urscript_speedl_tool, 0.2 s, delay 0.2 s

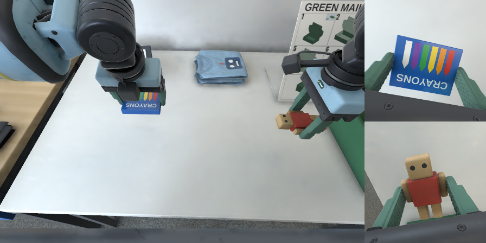R 262 320 231, -1 100 0, 3 0 100, 60. L -96 319 293, 0 97 25, 100 0 -2, 89. Base. Head 0 54. Camera 1260, 0 81 58, 100 0 0

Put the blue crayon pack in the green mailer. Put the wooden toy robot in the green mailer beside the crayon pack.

speedl(in_tool([0.000, 0.000, 0.000, 0.00, 0.00, 0.00]), a=5) # right
rq_move(126) # right
speedl(in_tool([0.000, 0.000, 0.000, 0.00, 0.00, 0.00]), a=5) # left
rq_move(58) # left
set_base([-0.018, -0.163, 0.00])
set_head([0.00, 0.00])
